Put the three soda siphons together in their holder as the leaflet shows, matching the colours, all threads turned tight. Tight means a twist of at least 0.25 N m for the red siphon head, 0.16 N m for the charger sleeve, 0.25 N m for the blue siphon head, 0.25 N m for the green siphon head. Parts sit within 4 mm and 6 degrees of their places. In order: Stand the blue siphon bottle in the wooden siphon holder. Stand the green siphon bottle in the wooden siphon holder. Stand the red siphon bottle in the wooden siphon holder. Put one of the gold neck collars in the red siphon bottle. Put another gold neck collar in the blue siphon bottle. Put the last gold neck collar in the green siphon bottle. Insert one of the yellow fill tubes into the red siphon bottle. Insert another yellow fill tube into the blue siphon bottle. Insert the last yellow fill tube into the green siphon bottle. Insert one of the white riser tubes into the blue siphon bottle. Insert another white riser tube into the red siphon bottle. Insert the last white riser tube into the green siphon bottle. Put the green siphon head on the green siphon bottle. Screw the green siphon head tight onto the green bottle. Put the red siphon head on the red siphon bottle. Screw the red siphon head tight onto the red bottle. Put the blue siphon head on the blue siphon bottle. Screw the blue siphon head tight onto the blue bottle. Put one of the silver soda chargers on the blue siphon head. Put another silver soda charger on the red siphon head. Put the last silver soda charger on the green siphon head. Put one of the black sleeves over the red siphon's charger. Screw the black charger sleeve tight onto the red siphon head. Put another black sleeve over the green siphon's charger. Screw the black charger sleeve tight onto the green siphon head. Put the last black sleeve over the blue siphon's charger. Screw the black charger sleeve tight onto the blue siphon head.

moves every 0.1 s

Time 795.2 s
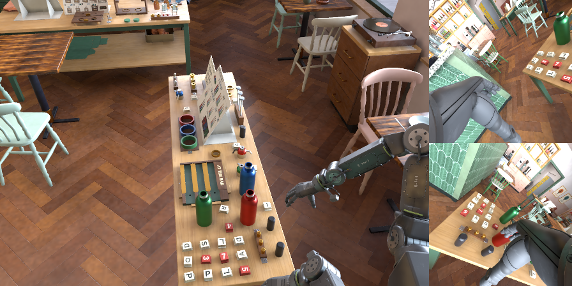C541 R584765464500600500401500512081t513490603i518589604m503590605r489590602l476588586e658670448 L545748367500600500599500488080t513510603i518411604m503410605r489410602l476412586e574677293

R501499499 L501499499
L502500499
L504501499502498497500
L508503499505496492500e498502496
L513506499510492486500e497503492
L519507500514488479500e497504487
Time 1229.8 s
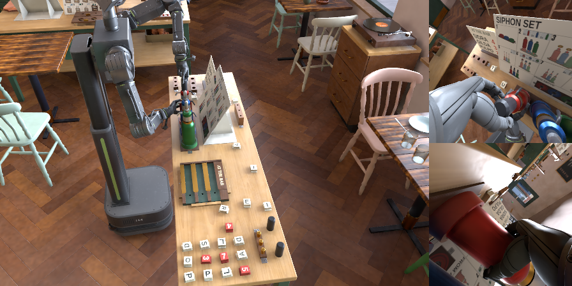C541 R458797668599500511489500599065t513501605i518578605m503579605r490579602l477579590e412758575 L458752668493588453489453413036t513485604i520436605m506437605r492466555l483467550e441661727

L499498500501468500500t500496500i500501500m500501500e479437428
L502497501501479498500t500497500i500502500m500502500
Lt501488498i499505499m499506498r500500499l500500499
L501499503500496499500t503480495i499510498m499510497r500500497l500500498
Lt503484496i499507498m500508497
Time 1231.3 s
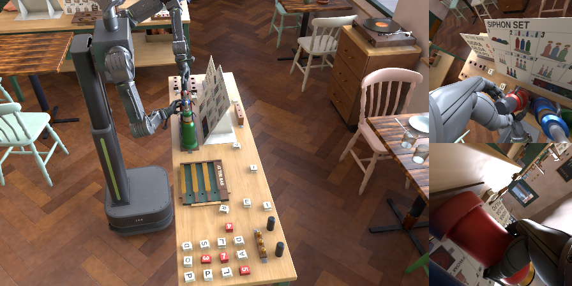C541 R458797668599500511489500599065t513501605i518578605m503579605r489579602l477579590e412758575 L458752668479588458464453419032t514482604i520438605m505437605r492466548l482467544e440656723

L504499498499578499500r500499499l500499499e503536536
L503499496499580499500t499481495m500512496r500499499e501523521
L501499495499580500500e500514513
L500499495499581500500t498488497i499507498m501509497r500499499l500499499e500511509
L499500496499581500500t499487497e500509508
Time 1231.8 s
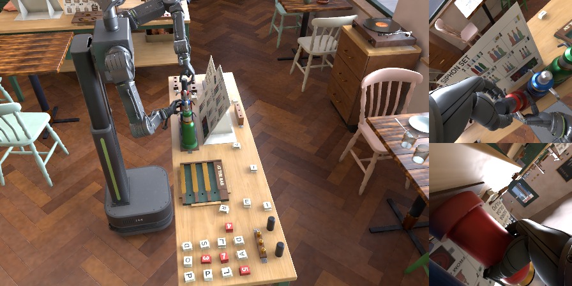C541 R459797668599500511489500599065t513501605i518578605m503579605r489579602l477579590e412758575 L459752668453588498412453494031t514482604i520438605m505437605r492465547l482465543e441667732

L498499496499581501500t499485496i499509498m500510497e501511506
L497499496499581501500t498486497i499507499m500509498e502513505
L496499496499581501500t499484496i499508499m500510497e503515503
L495499497499581501500t499482495i499510498m500511496e504516500
L495500498500581500500t499481495m500512496e504516500
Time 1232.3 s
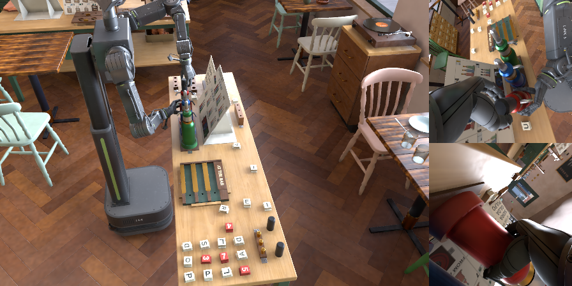C541 R458797668599500511489500599065t513501605i518578605m503579605r489579602l477579590e412758575 L458752668476588541455453576031t513482604i520438605m505437605r492464547l482465542e442671734

L494499499500581500500e504515499
L494499500500582500500e504515498
L494499501500582501500e504512496
L495500503501581501500e503505495
L496499503501581500500e503504494
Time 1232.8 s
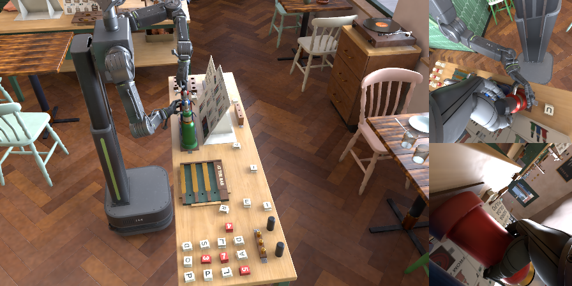C541 R458797668599500511489500599065t513501605i518578605m503579605r489580602l477579590e412758575 L458752668526589539548453574031t513481604i520438605m505437605r492464547l482465542e443676733

L496499504501581500500e503505494
L497499504501582500500e502495492
L498500505501582500500e501485489
L499499505501578499500e500480488
L500499504501571499500e499484493
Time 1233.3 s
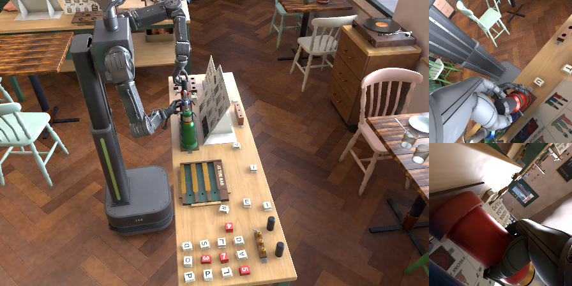C541 R458797668599500511489500599065t513501605i518578605m503579605r489580602l477579590e412758575 L458752668546589494588454491031t512481604i520438605m505437605r492464547l482465542e444674731

L500499503501556499500t500490498i499506499m500507498e499491497
L500499502501536499500t500499500i500501500m500501500
Lt500501500i500499500m500499500
L499499500500507499500t500501500i500498500m500498500
Lt500502500i500498500m500497500
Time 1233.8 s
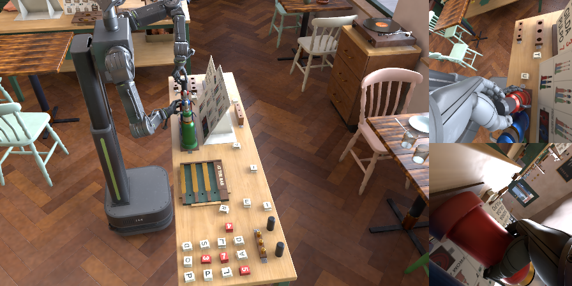C541 R458797668599500511489500599065t513501605i518578605m504579605r489580602l477579590e412758575 L458752668538589473573453449035t512483604i520436605m505435605r492464547l482465542e443672730

Lt500502500i500498500m500497500
Lt500503500i500497500m500497500
L499500500t500504500i500498500m500499500r500501502l500500502
Lr500502505l500501503
Lr500501504l501502505
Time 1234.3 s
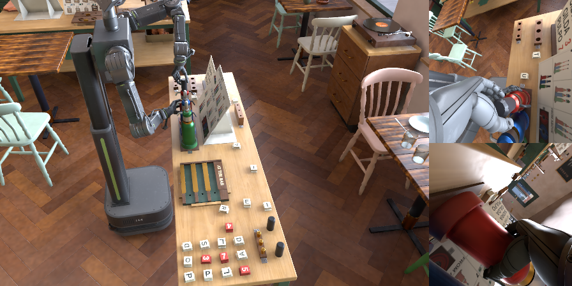C541 R458797668599500511489500599065t513501605i518578605m503579605r489580602l477579590e412758575 L458752668538588473572453449042t512488604i520433605m505432605r492466550l482465545e443672730

L499500499500493500500r500502503l500501503
L499499499500480500500m501500500r500500504l501502503
L498499498500464500500l500501502e501500497
L498499497500450500500l500501502
L498500496500441500500r500500502e500496497
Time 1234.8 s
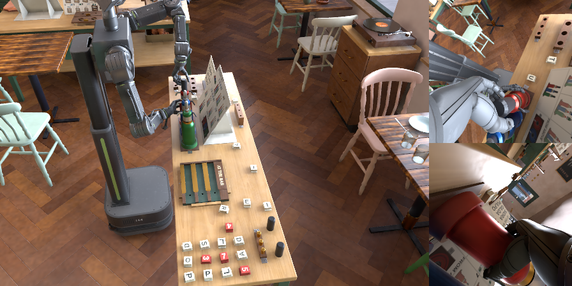C541 R458797668599500511489500599065t513501605i518578605m503579605r489580602l477579590e412758575 L458752668546588490586453481042t512488604i520433605m506432605r492466555l482468549e444672730

L498500496500436500500l500500501e500495496
Rt502523499 L499499496500434500500e499492497
L499499496500433500500e499495499
L500499496500432500500e499502505
L500500497500432500500e498501507
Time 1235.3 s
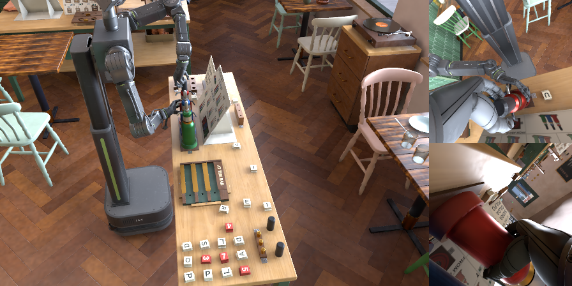C541 R458797668599500511489500599065t513501605i518578605m503579605r489579602l477579590e412758575 L458752668537588530568453556043t512488604i520433605m506432605r492466556l482468550e443670729

L501500497499435500500
L501500498499441500500
L500499498499453500500e497490500
L500499498500470500500
hold
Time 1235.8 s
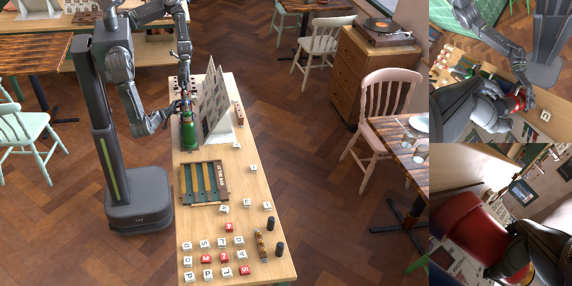C541 R458797668599500511489500599065t513501605i518578605m503579605r489579602l477579590e412758575 L458753668510588546519453586043t512488604i520433605m506432605r492466556l482468550e442668730

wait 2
L499499500
hold
Rt502530497i499482500m500492499r500495501l500498501 L499499499t501495500i500505500m500505500
Rt503532496i499481500r500494501 L498499498e501506502
L498499497i500505500m500505500e502508501
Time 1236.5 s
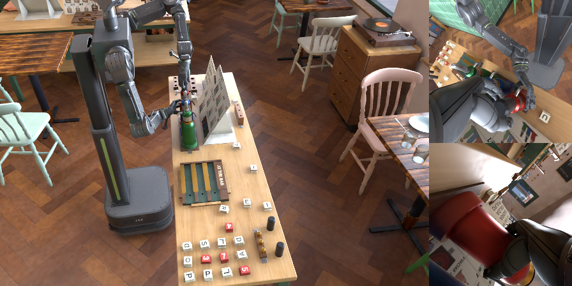C541 R458797668599500511489500599065t513501605i517578605m503579605r489579602l477579590e412758575 L458752668509588546517453587036t513485604i520436605m506435605r492466556l482468550e442667729

Ri500480500m500491499r500495501 Lt500496500i500505500m500499500
L498500499500508500500t500497500i499501500m500502500e502511503
L497500500500524500500t501485497i499506499m499508498r500500498l500499499
L496500501500543500500t502474492i498512497m499513496l501500498
Rt502533496r500497500l501498501 L495500502500559500500t501478494i499511498m500510497r500500497l501499498e503514501
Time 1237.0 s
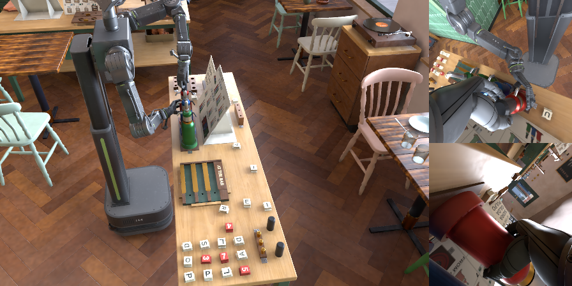C541 R458797668599500511489500599065t513501604i518578605m503579605r489579603l477579590e412758575 L458752667518588544534453581032t513482604i520438605m505437605r492466554l482467549e443672731

L495500503500567500500t501477493i499512497m500511496l501499498e502511502
L496500503500566500500t501475492i499513497m500513496r500500498l500500498e502504497
L497500503500554500500t501472490i498515496m500515495r500500498l500500498e501499497
L498500502501535500500t501475492i498513497m500513496r500500498l500500498
Lt500481495i499510498m500510497r500500498
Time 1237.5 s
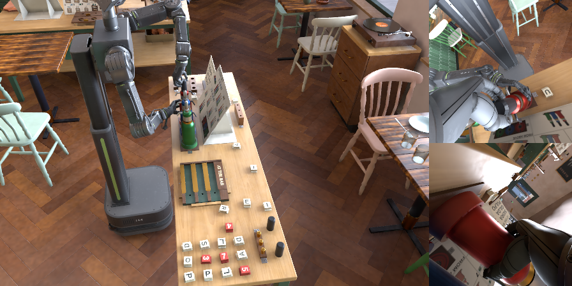C541 R458797668599500511489500599065t513501604i518578605m503579605r489579603l477579590e412758575 L457752667543589517582454534031t514481604i520439605m505437605r492466551l482467546e444674731

L499500500501507499500t500480494i499511498m500511497r500500498l500500498
Lt500476492i499512497m500512496r500500498
Lt500473491i499514497m500513496l500499499
Lt500472490i498515496m500514495r499499499l500499499
L499500500500505499500
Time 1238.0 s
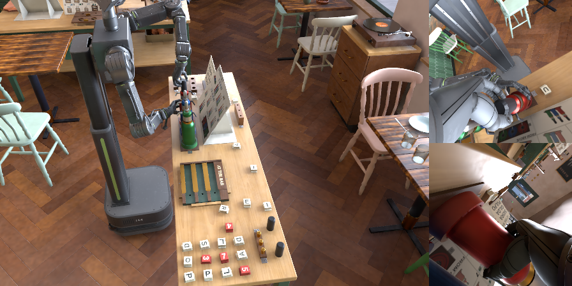C541 R458797668599500511489499599065t513501604i518578605m503578605r489579603l477579590e412758575 L457752667544589515584454529030t514481604i520439605m504437605r492466548l482466543e444674730

L499500501500515499500t499473490i498513496r500499499l500499499
L499500502500525499500
L499500503501531499500
L499500502501529499500r500499499
L499500501501520499500
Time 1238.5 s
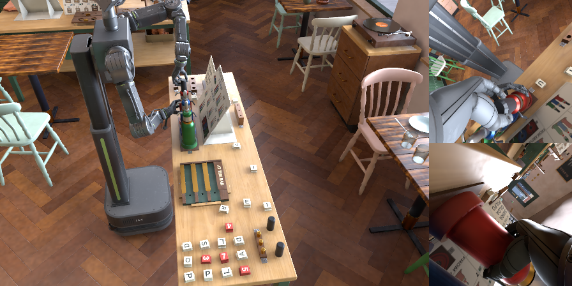C541 R458797668599500511489499599065t513501604i518578605m503578605r489579603l477579590e412758575 L457752668546589500589454501029t516480604i520440604m504437605r492465547l482465543e444675731

hold
Rt501533496r500496500 Lt495474491r499499500
hold
hold
hold
L499500501500509498500t493474490i499513497m502515495e500497497
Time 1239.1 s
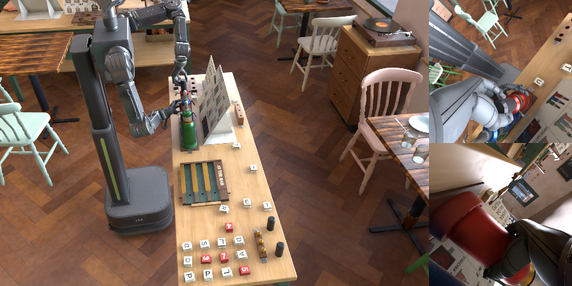C541 R458797668599500511489499599065t513501604i518578605m503578605r489579602l477579590e412758575 L457752667546589498589454496029t516480604i520440604m503438605r491464547l482465542e444675731

L499500501500518498500e499489497
L500500502500525498500e499485493
L500500502501526499500
L500500502501520499500t492474490
hold
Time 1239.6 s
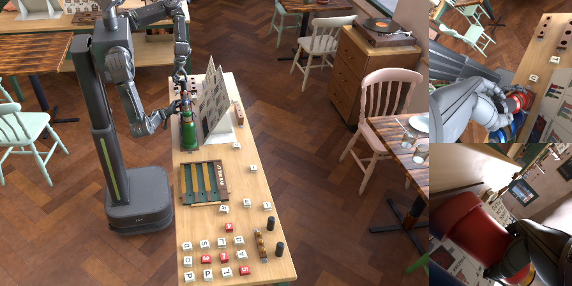C541 R458797668599500511489499599065t513501604i518578605m503578605r489579602l477579590e412758575 L457752668543589485585454473028t516480604i520441604m504437605r491464547l482465542e444672730

L500500500501506498500
hold
Lt491474490i498511498
hold
L499500500500502498500
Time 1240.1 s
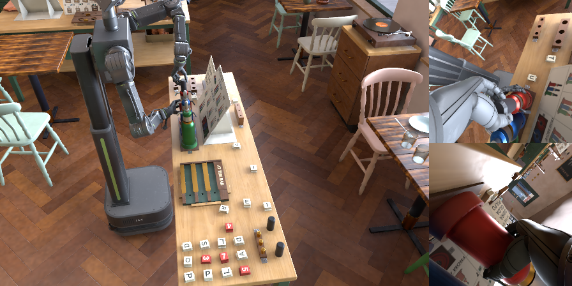C541 R458797668599500511489499599065t513501604i517578605m503578605r489579602l477579590e412758575 L457752668543589484583454469029t515480604i520441605m504437605r491464547l482465542e444672730

L500500500500509498500
L500500501500516498500t491474490i499511497
L500500501500516498500
hold
Lt490474490
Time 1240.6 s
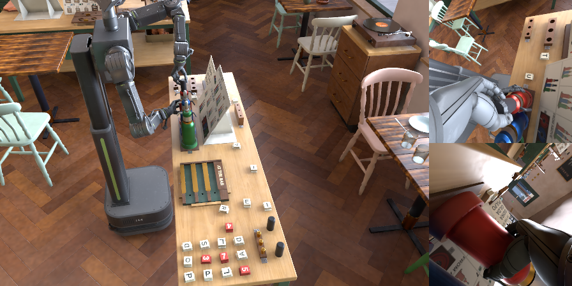C541 R458797668599500510490499599065t513501604i517578605m503578605r489579602l477579590e412758575 L457752668540589477579454458029t514481604i520441605m504437605r491464547l482465542e443672730

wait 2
L499500500501501498500
Rt500525499i500486501m501494500 Lt495480494i500509498m501511497
Rt500508500i500495500m500498500r500499500l500499500 Lt497493498i500503499m501504499
Rt500499500i500501500m500501500r500501500l500501500 Lt500501500i500499500m500499500
Rt500499500i500501500m500501500 Lt499501500i500499500m500498500
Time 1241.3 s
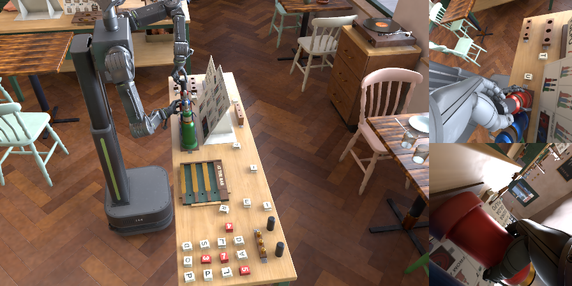C541 R458797668599500511489499599068t513499604i517579605m503579605r489580602l476579590e412758575 L457752668540589477578454457032t515483604i520440605m504437605r491464547l482465542e444672730

Rt500499500i500502500m500502500r500502500l500502499 L499500499t499501500i500498500m500497500
Rt500499500i500502500m500503500r500503500l500503499 Lt499501500i500497500m500497500
Rt500495500i500505500m500505500r500506500l501504498 Lt499506500i500494500m500494500r500501501l500501501
Rt500493500i500506500m500506500r500507500l501504498 Lt498508500i500494500m500496500r500500503
Rt500495500r500504500l501505497 Lt498507500m501499500r500501504l500501503
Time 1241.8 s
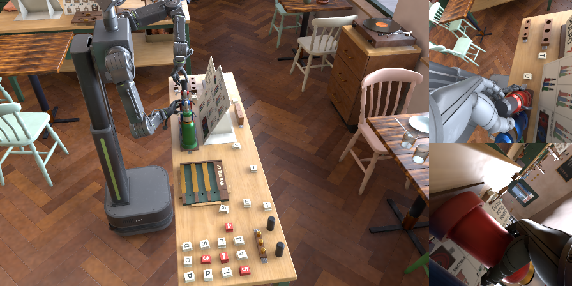C541 R458797668599500511489499599081t513492604i518587605m503586605r489587602l477582589e412758575 L457753668541588477577453457045t514490604i520433605m504431605r491464549l481466543e444672730

Rt500499500l500505497 Lt499502500l501502504
R497500500 L499497500r500502504l501501505
R488500499l499503499 L499487500r500501504l500500503e497487499
R477500497 L499474500r500501503l500500502e493473497
R465499496 L499460500l500500501e487458496
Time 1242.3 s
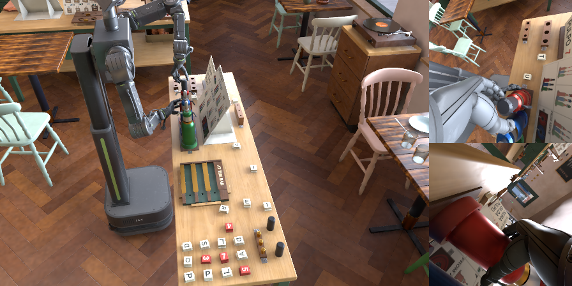C541 R455797667599500511489500599081t513492604i517587605m503587605r489587602l477586587e411758574 L457748668541588477577453457046t513491604i520432605m505432605r491466555l482467549e443669730

R458499495 L498451500r500500501e483453496
R459499495 L498452500l501500501e482455496
R464499496 L499460500e483462496
R466500496 L499474501e488475496
R465500496
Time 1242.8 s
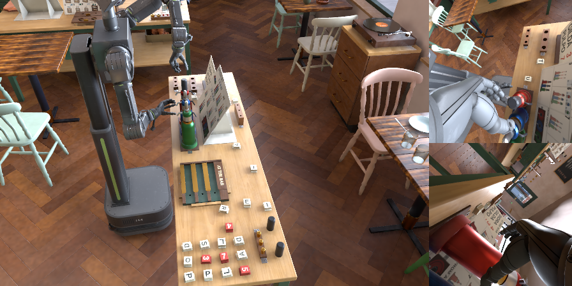C541 R440797666599500511489499599081t513492604i517587605m503587605r489587602l477586587e404759572 L457732668541588477577453457046t513490604i520432605m505432605r491466555l482467550e436652728

R459500495
R452500495e480502498 L499498500
R447500494e478502499
R446499494e477501500
R453499495
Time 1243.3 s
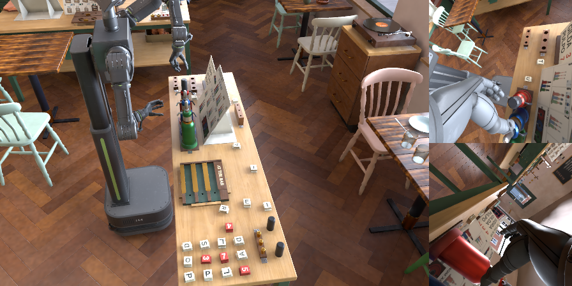C541 R421797663599500511489499599081t513492604i517587605m503587605r489587602l477586587e396760572 L457732668541588477577453457046t513490604i520432605m505432605r491466555l482467550e436651728

R463499496
R477500498
R487500499
hold
hold
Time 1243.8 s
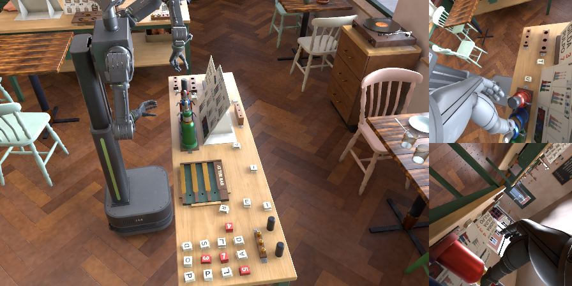C541 R413797663599500511489499599081t513492604i517587605m503587605r489587602l477586587e391760572 L457732668541588477577453457046t513490604i520432605m505432605r491466555l482467550e436651728

hold
hold
B500498500
B501494500
B501487499
B502479498
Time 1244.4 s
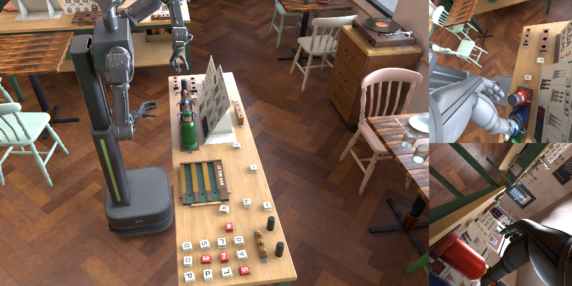C541 R414797660599500511489500599081t513492604i517587605m503587605r489587602l477586587e392760569 L458732665541588477577453457046t513490604i520432605m505432605r491466555l482467550e437651725

B502472498
B503466498
B503460497
B504455497
B504450497
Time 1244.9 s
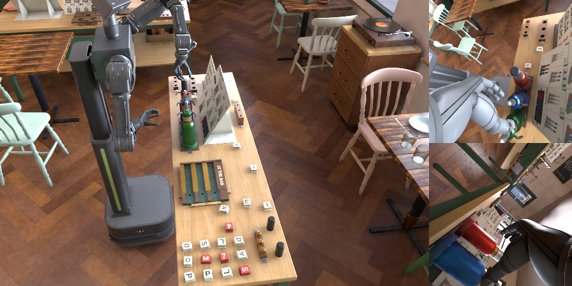C541 R420797638599500510490500599081t513492604i517587605m503587605r489587602l477586587e396760550 L464732643541588477576453456046t513490604i520432605m505432605r491466555l482467550e443651706

B505446496
B505442496
B505438496
B505436496
B506435495
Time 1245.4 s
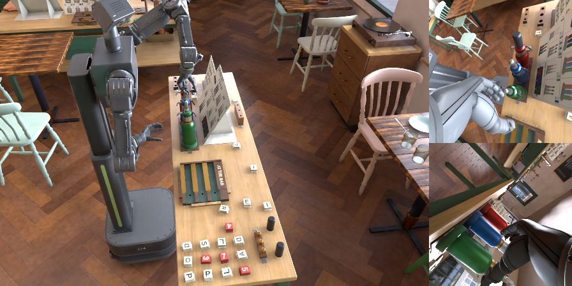C541 R429797605600500508492499600081t513492604i517587605m503587605r489587602l477586587e403760518 L473732609540588476576453455046t513490604i520432605m505432605r491466555l482467550e452651673

B506435495
B506435496
B505435496
B505437495
B505439495
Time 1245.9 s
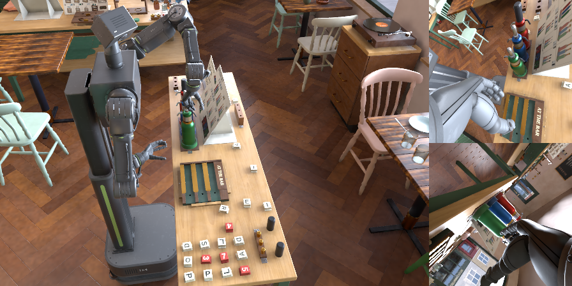C541 R437797570600500507493499600081t513492604i517587605m503587605r489587602l477586587e410760484 L481732573540588475575453453046t513490604i520432605m505432605r491466555l482467550e462651638

B505443496
B505447497
B504451497
B503456497
B503462497
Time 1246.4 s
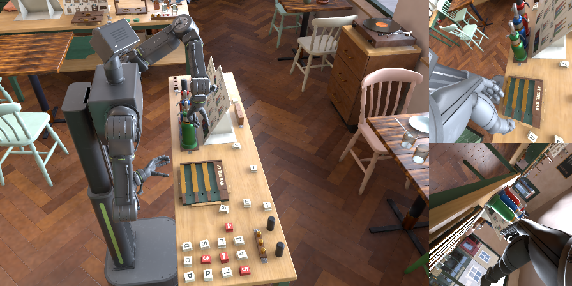C541 R444797543600500505495499600081t513492604i517587605m503587605r489587602l477586587e416760456 L488732545539588475574453452046t513490604i520432605m505432605r491466555l482467550e469651609

B503468498
B502474498
B502481499
B501489499
B501495500
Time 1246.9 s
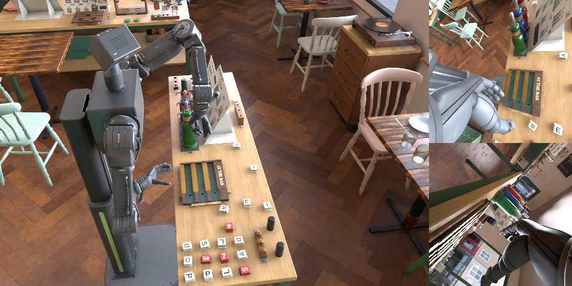C541 R446797532600500505495499600081t513492604i517587605m503587605r489587602l477586587e418760443 L490732534539589475574453452046t513490604i520432605m505432605r491466555l482467550e472651596

B502491500
B505478500
B507467499
B507465499
B506472499
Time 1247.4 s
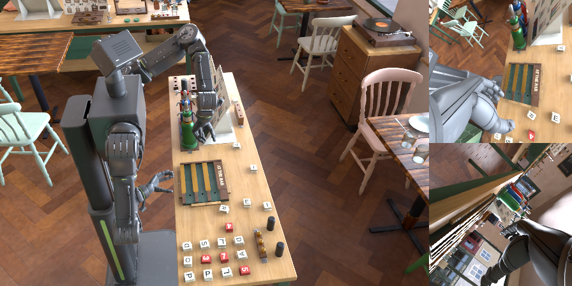C541 R451797518600500505495499600081t513492604i517587605m503587605r489587602l477586587e422760431 L495732520539589475574454451046t513490604i520432605m505432605r491466555l482467550e477651584

B503485500
hold
hold
hold
hold
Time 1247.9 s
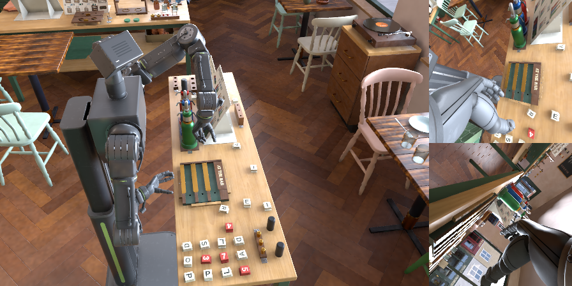C541 R451797518600500505495500600081t513492604i517587605m503587605r489587602l477586587e423760428 L494732521539588474574453452046t513490604i520432605m505432605r491466555l482467550e477651581

hold
hold
hold
hold
hold
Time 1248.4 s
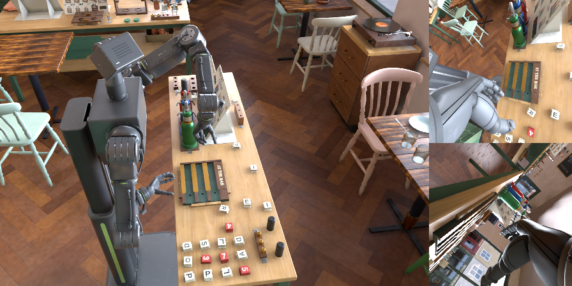C541 R451797517600500505495499600081t513492604i517587605m503587605r489587602l477586587e423760428 L495732519539588475574453452046t513490604i520432605m505432605r491466555l482467550e478651580

hold
hold
hold
hold
hold
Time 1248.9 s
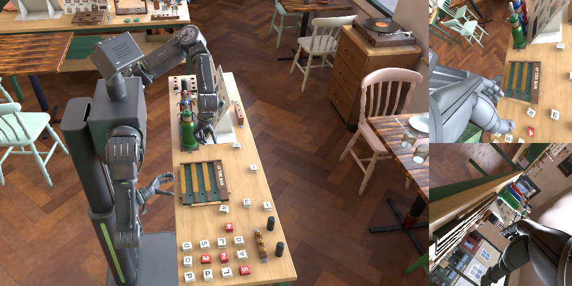C541 R451797517600500505495499600081t513492604i517587605m503587605r489587602l477586587e423760428 L495732519539588475574453452046t513490604i520432605m505432605r491466555l482467550e478651581

Rt500499500i501500500m501500500r501495500l500499501
Ri502501499m501501500r501472497l501487505
Rt500498499i502502499m502502500r501454479l504459499
Rm502503500r502456459l506449477
Rm501502500r503476459l504465460
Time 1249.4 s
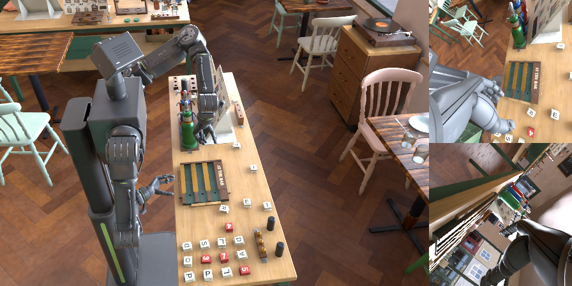C541 R451797517600500505495499600081t513490603i519585606m505589605r491536572l482535576e423760428 L495732519539588475574453452046t513490604i520432605m505432605r491466555l482467550e478651581

Rt500499500l502490466
Rl500500486
Rr500501497l500501495
Rr500500499
R495497498500501501500t500505501i501497500m500495500r500500499l500500498 L499501504500495501500
R488491494500502503500t500510501i501492500m500489500 L498505513501485502500
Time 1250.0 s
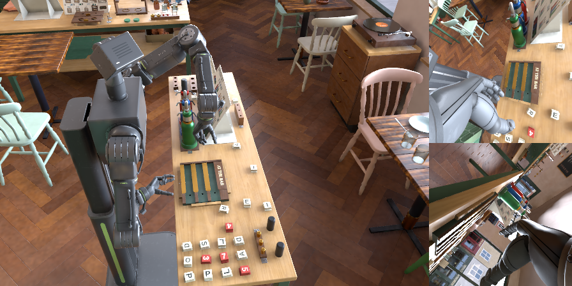C541 R451797517600500505495499600081t513491604i520584606m505588605r492533556l482533551e423760428 L495732519539588475575453452046t513490604i520432605m505432605r491466555l482467550e478651581

R493488486500505507500t500512501i500492499m500488500 L498510525502470504500e496502516
R513489477500510514500t500512500i500494498m500488500 L497516539502455506500e493504525
R537492470500515519500t500511500i500493499m500488500 L497520549501443508500e490507534
R554496466501517522500t500503500i500499500m500498500 L498523555500437509500e487516548
R563498465503518523500t500513499i500492500m500494499r500501499l501500498 L498524557499434510500e483530561
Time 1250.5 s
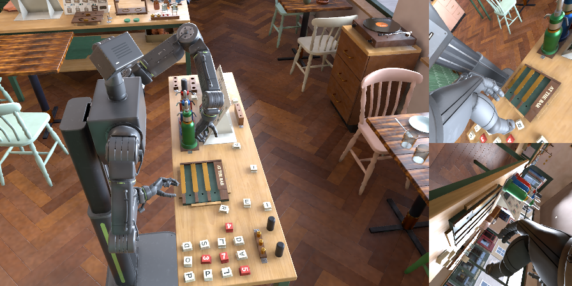C541 R458794507598519491509500600052t513507605i520572605m505571605r492533555l482533550e422756420 L495738534539592500592461502046t513490604i520432605m505432605r491466555l482467550e475653591

R566498465504519524500t500504500i500495500m500497500r500501500l501500500 L498524559497432510500e476543570
R567498465506519524500t500509499i500494500m500494499l500500499 L498524560496432510500e465548575
R567498465507519524500t500498500i500499500m500499500r500500501l500500501 L498525561494431509500e454550573
R567498465508518523500t500497500i500501500 L498525562493431507500e443549568
R568498465509518522500i500501500m500501501 L498525562492431505500e434547561
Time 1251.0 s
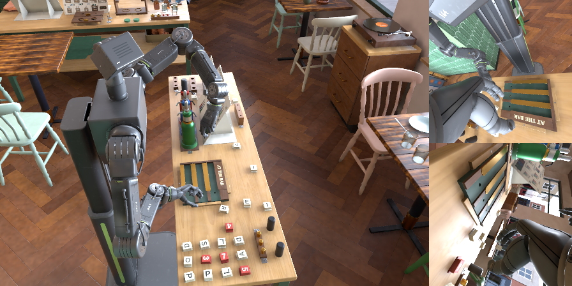C541 R484795492581550470534500594041t513513604i520567605m505567605r492534556l482533550e431751412 L495748559515597520555474579046t513490604i520432605m505432605r491466555l482467550e461671620

R568499464510518522500 L498525562491432503500e426542553
R569499464511519522500 L497525563490432502500e422539543
R569499463512519521500 L497525563490432500500e421534533
R569499463514519521500 L497525563491432498500
R569499462515519520500 L496524562491432496500
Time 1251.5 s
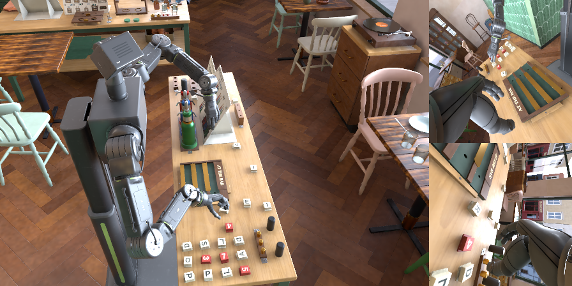C541 R511797478554576463557500582044t513511604i520567605m505567605r492534556l482533550e445744408 L494758583496599512468488594046t513490604i520432605m505432605r491466555l482467550e432686637

R569499461516518519500 L496523560493434494500
R569499461517518518500 L496520554494441493500
R570499461518519518500 L497516543496452493500
R570499461519519517500 L498511530497466494500
R570499460520519516500 L498506517
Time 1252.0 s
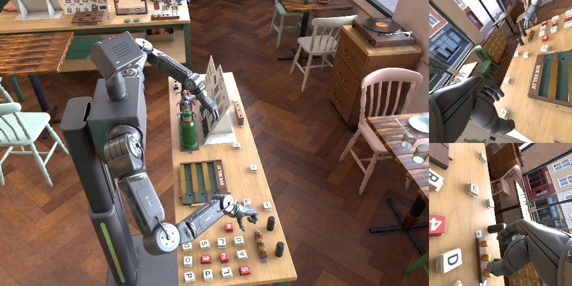C541 R538798463523593472575501566044t513511604i520567605m505567605r492534556l482533550e459737408 L493766603499600500411499546046t513490604i520432605m505432605r491466555l482467550e410692639

R568499461521519514500 L499502507500491498500
R566499461521518512500
R559499465519517510500
R548499471515513507500
R533500480511510505500
